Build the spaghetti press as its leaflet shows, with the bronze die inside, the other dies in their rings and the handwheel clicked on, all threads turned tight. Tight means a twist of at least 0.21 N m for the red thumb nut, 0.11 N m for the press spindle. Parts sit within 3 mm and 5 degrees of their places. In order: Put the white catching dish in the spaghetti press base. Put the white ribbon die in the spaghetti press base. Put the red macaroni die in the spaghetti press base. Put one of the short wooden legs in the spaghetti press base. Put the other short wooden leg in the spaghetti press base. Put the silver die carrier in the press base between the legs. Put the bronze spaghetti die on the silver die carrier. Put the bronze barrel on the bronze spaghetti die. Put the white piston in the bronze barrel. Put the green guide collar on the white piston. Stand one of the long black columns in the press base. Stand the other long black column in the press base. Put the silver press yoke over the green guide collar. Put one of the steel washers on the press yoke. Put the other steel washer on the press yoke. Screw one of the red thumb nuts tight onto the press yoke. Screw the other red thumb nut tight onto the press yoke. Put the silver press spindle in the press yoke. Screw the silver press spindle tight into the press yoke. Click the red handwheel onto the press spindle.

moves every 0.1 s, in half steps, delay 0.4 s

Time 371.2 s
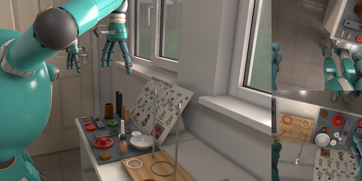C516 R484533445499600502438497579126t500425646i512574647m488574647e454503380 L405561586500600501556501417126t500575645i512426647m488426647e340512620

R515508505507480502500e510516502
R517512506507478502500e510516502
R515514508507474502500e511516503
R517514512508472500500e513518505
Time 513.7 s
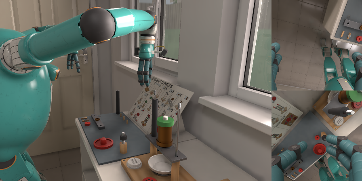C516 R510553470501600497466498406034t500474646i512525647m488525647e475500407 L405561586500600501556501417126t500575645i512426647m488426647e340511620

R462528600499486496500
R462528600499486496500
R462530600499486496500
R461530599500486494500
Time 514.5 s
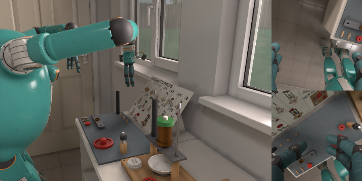C516 R493566517509599495487496401034t500474646i512525647m488525647e486506444 L405561586500600501556501417126t500575645i512426647m488426647e340511620

R461534599500486494500
R462532600500486494500
R464532599500486494500
R462532600502488496500
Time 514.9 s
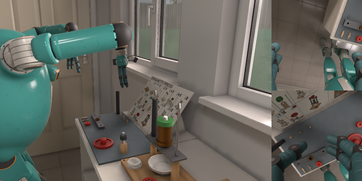C516 R485573539513599495498495400034t500474646i512525647m488525647e483509466 L405561586500600501556501417126t500575645i512426647m488426647e340511620

R464530599502490496500
R467528594502492496500
R473524574
R482516552
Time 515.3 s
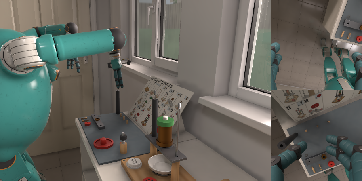C516 R477580560516599496507495400034t500474646i512525647m488525647e474514487 L405561586500600501556501417126t500575645i512426647m488426647e340511620

R492508527
hold
hold
hold
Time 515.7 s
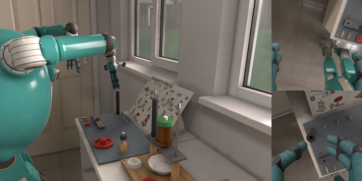C516 R473584574518598496509494401034t500474646i512525647m488525647e462519502 L405561586500600501556501417126t500575645i512426647m488426647e340511620

hold
R501520501
R504542502499500501500
R507556502
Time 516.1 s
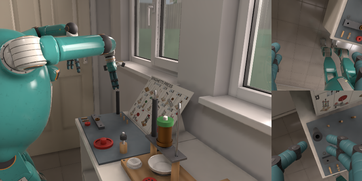C516 R472585575518598497509495401034t500474646i512525647m488525647e461519503 L405561586500600501556501417126t500575645i512426647m488426647e340511620

R510556499
R509552497
R507542499
R503522500
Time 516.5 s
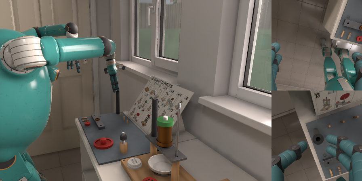C516 R473592575518598496509494401034t500474646i512525647m488525647e460524504 L405561586500600501556501417126t500575645i512426647m488426647e340511620

R501508501
hold
hold
Rt500509500i500491500m500491500
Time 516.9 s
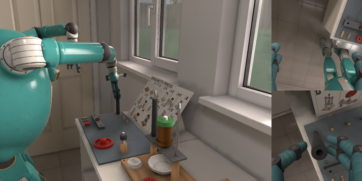C516 R475601574518598496509494401034t500474646i512525647m488525647e460529504 L405561586500600501556501417126t500575645i512426647m488426647e340511620

Ri500488500m500488500
Ri500488500m500488500
hold
hold
Rt500501499i500495499m500497499
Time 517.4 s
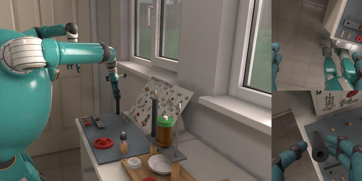C516 R475601574518598496509494401022t500480646i512519647m488519647e459529504 L405561586500600501556501417126t500575645i512426647m488426647e340511620

Rt500502498i500493498m500496499
Rt500503498i500492498
Rt500505498i500493497m500496498
Rt500507498
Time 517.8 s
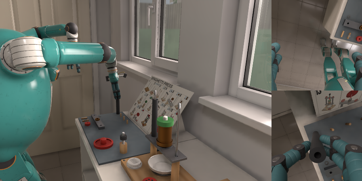C516 R475601574518598496509494401014t500482646i512513647m488513647e459529504 L405561586500600501556501417126t500575645i512426647m488426647e340511620

Rt500509498i500495497
hold
R500496500
R499476499
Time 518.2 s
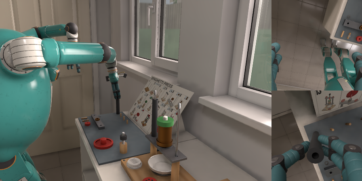C516 R475601574518598496509494401012t500481645i512510647m488510646e459529504 L405561586500600501556501417126t500575645i512426647m488426647e340511620

R500452497
R505440490
R511438479
R519442458
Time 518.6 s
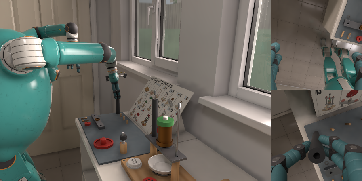C516 R475600574518598496509494401012t500483646i512512646m488511646e460528504 L405561586500600501556501417126t500575645i512426647m488426647e340511620

R526446437
R536454418
R539458409
R542460404
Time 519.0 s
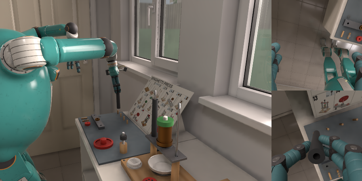C516 R477586570518598496509495401012t500483646i512512646m488511646e466520499 L405561586500600501556500417126t500575645i512426647m488426647e340511620

R542462404
R541462402
R539462404
R540460405
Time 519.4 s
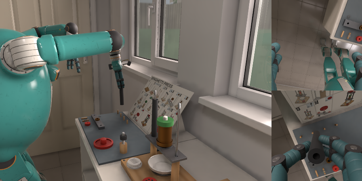C516 R484577551518598497509495401012t500483646i512512646m488511646e478512480 L405561586500600501556500417126t500575645i512426647m488426647e340511620

R540460405499498501500
R539460404e505472405
R539458404
R539456407
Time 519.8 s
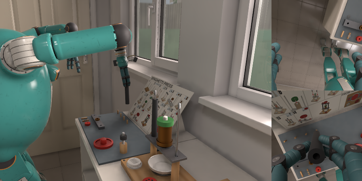C516 R493569530518598497509495401012t500483646i512512646m488511646e485507459 L405561586500600501556500417126t500575645i512426647m488426647e340511620

R539458407
R542458407
R540458408
R542456407499500499500
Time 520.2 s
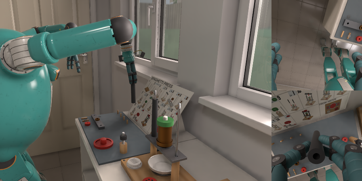C516 R500561512518598497510495401012t500483646i512512646m488511646e485502438 L405561586500600501556500417126t500575645i512426647m488426647e340511620

R543456408
R543458408
R544458410e470486441
R547458410
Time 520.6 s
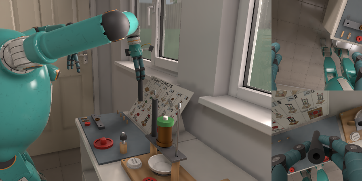C516 R509550489518598497511495401012t500483646i512512646m488511646e481499420 L405561586500600501556500417126t500575645i512426647m488426647e340511620

R547456410
R543458408
R540460405
R536462404
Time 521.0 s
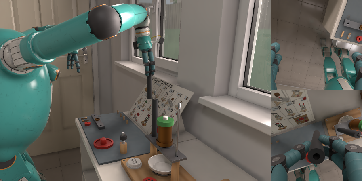C516 R517543472518598497511495401012t500483646i512512646m488511646e474497407 L405561586500600501556500417126t500575645i512426647m488426647e340511620

R531464401
R527466396
R522468398
R516472403
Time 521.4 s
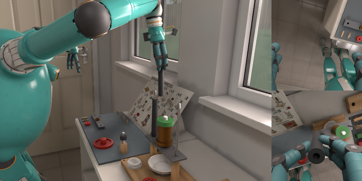C516 R526534451518598497511495401012t500483646i512512646m488511646e469497398 L405561586500600501556500417126t500575645i512426647m488426647e340511620

R512476413
R508484438
R504488458
R502492473
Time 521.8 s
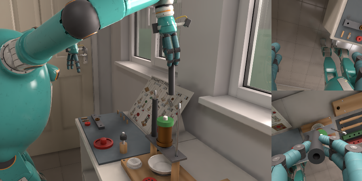C516 R531526427518598498511496401012t500483646i512512646m488511646e463497391 L405561586500600501556500417126t500575645i512426647m488426647e340511620

R502494479
R502498487
hold
hold
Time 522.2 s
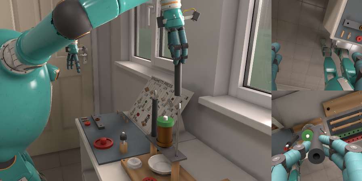C516 R532523416518598497511495401012t500483646i512512646m488511646e461497389 L405561586500600501556501417126t500575645i512426647m488426647e340511620

hold
hold
R501500483503500503500
R501502469505500506500
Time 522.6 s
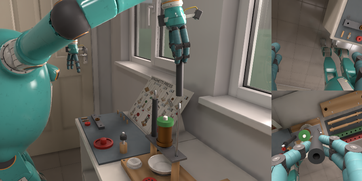C516 R532523414518598497511495401012t500483646i512512646m488511646e460497388 L405561586500600501556501417126t500575645i512426647m488426647e340511620

R503506468508500506500
R502512476
R500514489501500501500
R500514497
R500512500
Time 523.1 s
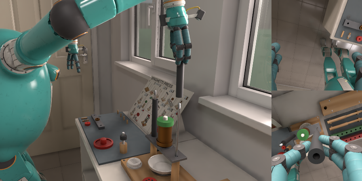C516 R532524409515599502511500401012t500483646i512512646m488511646e460497388 L405561586500600501556501417126t500575645i512426647m488426647e340511620

R500512500
R500512500501500501500
R500510500
R500506500
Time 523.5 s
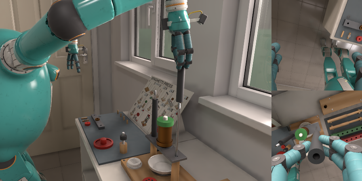C516 R532527408515599501511500401012t500483646i512512646m488511646e459498386 L405561586500600501556501417126t500575645i512426647m488426647e340511620

hold
hold
hold
R502504496
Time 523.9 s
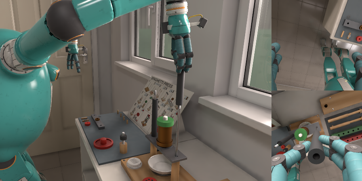C516 R532529408514599502511500401012t500483646i512512646m488511646e459498386 L405561586500600501556501417126t500575645i512426647m488426647e340511620

R502510493
R502514493
R500512494
R500512497
R500510500
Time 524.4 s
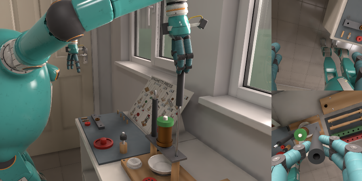C516 R532530407514599502511500401012t500483646i512512646m488511646e458498386 L405561586500600501556501417126t500575645i512426647m488426647e340511620

R500508503
R498506504
hold
R499502501
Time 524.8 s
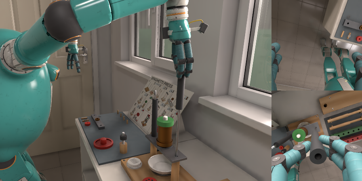C516 R533533407514599502511500401012t500483646i512512646m488511646e458498385 L405561586500600501556501417126t500575645i512426647m488426647e340511620

hold
hold
R500522500
R500544500
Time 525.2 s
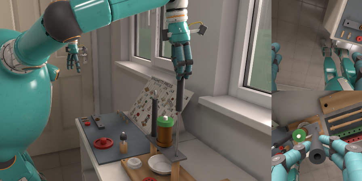C516 R532533407514599502511500401012t500483646i512512646m488511646e457499385 L405561586500600501556501417126t500575645i512426647m488426647e340511620

R501560499
R503568500
R500572500
R500570500t500500499i500500501m500500501
R501572499503500500500i500499501
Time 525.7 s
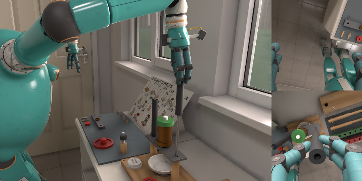C516 R533540407514599502511500401012t500483646i512512646m488511646e456499383 L405561586500600501556501417126t500575645i512426647m488426647e340511620

R501574499
R501572499t500503499i500498500
R500570500t500505499i500498499
R500558500t500507499
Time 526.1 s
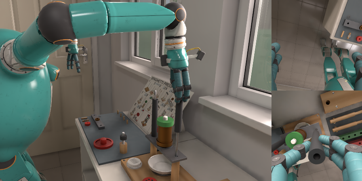C516 R533555408515599501511500401014t500481646i512512647m488512647e455500382 L405561586500600501556500417126t500575645i512426647m488426647e340511620

R500544500t500509499i500498498m500499499
R500524500t500510498i500498497m500498498
hold
R500506497t500508497i500497498m500497498
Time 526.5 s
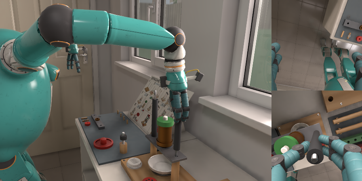C516 R533571407515599502511500401013t500481646i512511647m488512647e456502382 L405561586500600501556501417126t500575645i512426647m488426647e340511620

Ri500495499m500495498
Rt500499500i500499501m500499500
hold
R502502496i500501499m500501500
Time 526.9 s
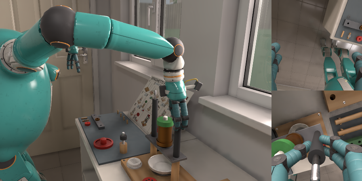C516 R533573408515599502511501401012t500484646i512513646m488513646e456502383 L405561586500600501556500417126t500575645i512426647m488426647e340511620

Rt500499500i500503499m500503500
R500494500t500498499i500504499m500504500
R500476500t500497499i500505500m500505500
R501452499t500489499i500513501m500512500
R501428499t500488500i500514501m500515500
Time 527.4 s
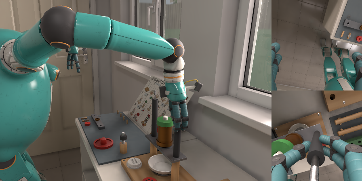C516 R534574407515599502511500401015t500481646i512513646m488513646e456502383 L405561586500600501556501417126t500575645i512426647m488426647e340511620

R500414500i500512501
R500422500
R497446503
R485478514499500501500
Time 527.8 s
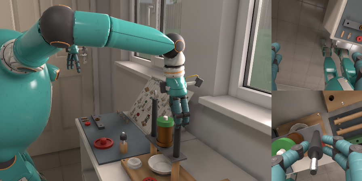C516 R534567407515599502511500401031t500474645i512522646m488522646e455501382 L405561586500600501556501417126t500575645i512426647m488426647e340511620

R469504526
R449522542499506501500
R431532555500512500500
R424538562501520501500
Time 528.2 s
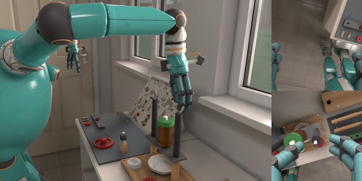C516 R532553409515599502511501401046t500468646i512531647m488531646e454500382 L405561586500600501556501417126t500575645i512426647m488426647e340511620

R421542568501526504500
R427542571501528504500
R432540574501530504500
R438540580501532504500
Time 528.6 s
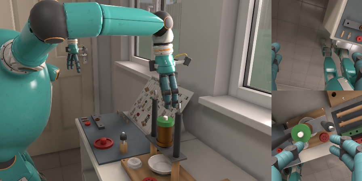C516 R521558418515599500505500400046t500468646i512531647m488531646e449498379 L405561586500600501556501417126t500575645i512426647m488426647e340511620

R439540584501534504500
R443538586501532504500
R449536586501532504500
R451538589501532504500e562522552
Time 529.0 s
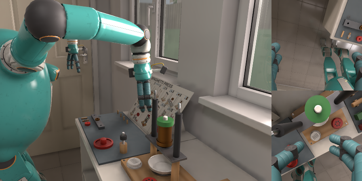C516 R505568436512599498480500402046t500468646i512531647m488531646e452499381 L405561586500600501556501417126t500575645i512426647m488426647e340511620

R451538589503534503500e561522560
R453538590503534503500e561522566
R454540589503532503500
R456536590503532503500
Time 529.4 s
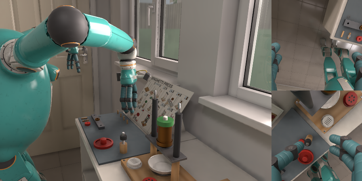C516 R493576455508600496458500409046t500468646i512531647m488531646e464504389 L405561586500600501556501417126t500575645i512426647m488426647e340511620

R454542589504532504500
R454540589503532503500
R456540590503534503500
R456540590504534502500
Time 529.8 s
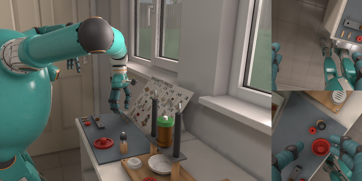C516 R485584473506600496440500420046t500468646i512531647m488531646e477510406 L405561586500600501556501417126t500575645i512426647m488426647e340511620

R454540589504532502500e522536597
R453538590504532502500e515534598
R453534590504530502500e508536597
R450534590504526502500e499538599
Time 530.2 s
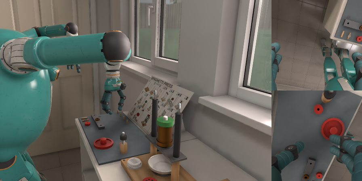C516 R476593492502600496422500437046t500468646i512531647m488531646e486519426 L405561586500600501556501417126t500575645i512426647m488426647e340511620

R448534589504520502500e492536597
R447532590503512500500
R447532590501506501500
R448528589
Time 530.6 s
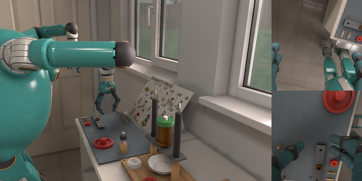C516 R465601512501600498410500456046t500468646i512531647m488531646e488527448 L405561586500600501556501417126t500575645i512426647m488426647e340511620

R450526582
R458520563501500499500
R471514543
R486508524
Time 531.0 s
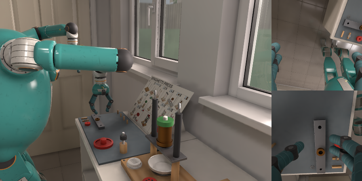C516 R453609534500600499407500464046t500468646i512531647m488531646e483534469 L405561586500600501556501417126t500575645i512426647m488426647e340511620

hold
hold
hold
R504516496
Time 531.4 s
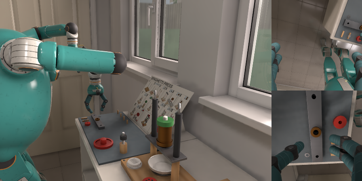C516 R447612544500600499407500464046t500468646i512531647m488531646e478537480 L405561586500600501556501417126t500575645i512426647m488426647e340511620

R509534495501500501500
R507548496
R503548500
R500544500
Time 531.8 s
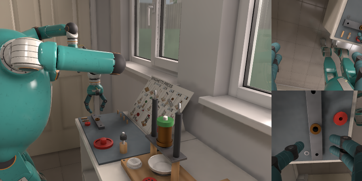C516 R447612544500600500407500464046t500468646i512531647m488531646e478538480 L405561586500600501556501417126t500575645i512426647m488426647e340511620

R499534501
R500520500
hold
hold
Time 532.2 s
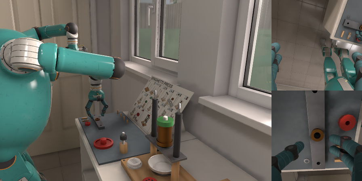C516 R448623544500600500407500464046t500468646i512531647m488531646e477544479 L405561586500600501556501417126t500575645i512426647m488426647e340511620

hold
Rt500504500i500496500m500496500
Rt500505500i500495500
Rt500505500i500495500m500496500
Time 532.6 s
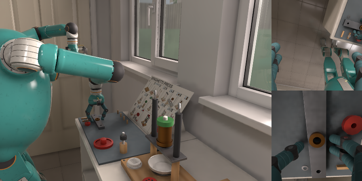C516 R448626544500600500407500464046t500468646i512531647m488531646e476545479 L405561586500600501556501417126t500575645i512426647m488426647e340511620

Rt500505500i500495500m500496500
Rt500505500i500495500m500496500
Rt500505500i500495500m500496500
Rt500505500i500499500m500496500
Rt500501500m500496501
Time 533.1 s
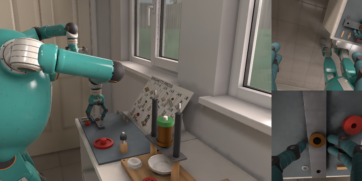C516 R448626544500600500407500464037t500473646i512526647m488527646e476545479 L405561586500600501556501417126t500575645i512426647m488426647e340511620

Rt500506498i500494498m500497499
Rt500517493i500485495m500488496
Rt500527488i500477492m500480492
Rt500529486i500476491m500478492
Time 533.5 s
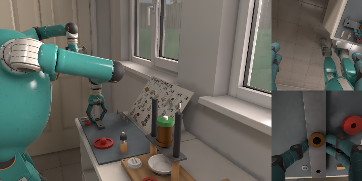C516 R448626544500600500407500464027t500479645i512523646m488523646e476545479 L405561586500600501556501417126t500575645i512426647m488426647e340511620

R500496500i500476491m500478492
R500478497
R503456494
R511442482
R518438464
R531438442e533452442
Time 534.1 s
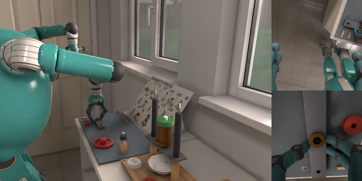C516 R448624543500600500407500464026t500480645i512522646m488522646e477545479 L405561586500600501556501417126t500575645i512426647m488426647e340511620

R538442426e534452425
R546448417e530454412
R547452415
R546454414
